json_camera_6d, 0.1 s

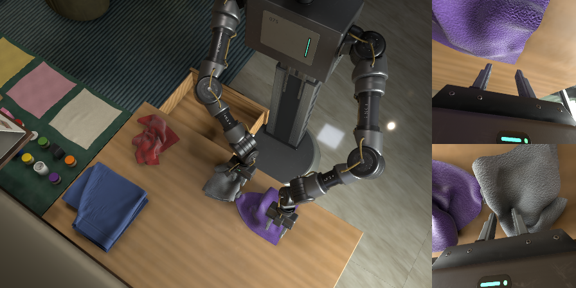R 97 155 1770, -9 61 79, -84 -48 27, 34. L 231 342 1636, -21 74 64, 84 47 -27, 51. Base. Camera 2482, -3 -45 -89
{"right": {"position": [0.097, 0.155, 1.770], "rotation": [-0.540, 0.635, -0.552, -0.836, -0.478, 0.268], "gripper": 0.034}, "left": {"position": [0.231, 0.342, 1.636], "rotation": [0.502, -0.482, 0.717, 0.840, 0.470, -0.272], "gripper": 0.051}, "base": [0.000, 0.000, 0.000]}

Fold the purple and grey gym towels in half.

{"right": {"position": [0.095, 0.151, 1.764], "rotation": [-0.541, 0.639, -0.547, -0.836, -0.478, 0.269], "gripper": 0.034}, "left": {"position": [0.229, 0.347, 1.639], "rotation": [0.497, -0.482, 0.722, 0.842, 0.468, -0.267], "gripper": 0.051}, "base": [0.000, 0.000, -0.001]}
